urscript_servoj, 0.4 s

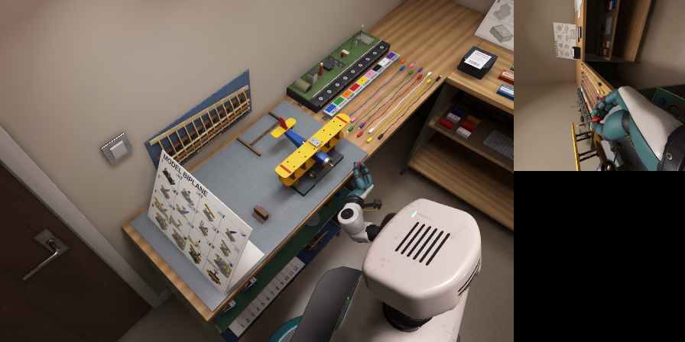R joints -37 34 95 -56 -80 -108, 198 -587 975, 61 -74 29, -51 -64 -58, 7, tips 15 35 124, 24 57 125, 6 58 125, -10 43 56, -22 42 51. Torso joints 449. Base. Camera 105 239 2071, 31 -48 -82, -87 -49 -4
servoj([-0.6454, 0.5935, 1.6541, -0.9784, -1.4044, -1.8843])
rq_move(236)
set_thumb([0.015, 0.035, 0.124])
set_index([0.024, 0.057, 0.125])
set_middle([0.006, 0.058, 0.125])
set_ring([-0.010, 0.043, 0.056])
set_little([-0.022, 0.042, 0.051])
set_torso([0.449])
set_base([0.000, 0.000, 0.0000])

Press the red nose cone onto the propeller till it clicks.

servoj([-0.6984, 0.5998, 1.6009, -1.1374, -1.3271, -2.0393])
rq_move(255)
set_thumb([0.015, 0.048, 0.120])
set_index([0.023, 0.052, 0.123])
set_middle([0.006, 0.051, 0.122])
set_ring([-0.010, 0.042, 0.056])
set_little([-0.021, 0.041, 0.051])
set_base([0.000, 0.000, 0.0001])
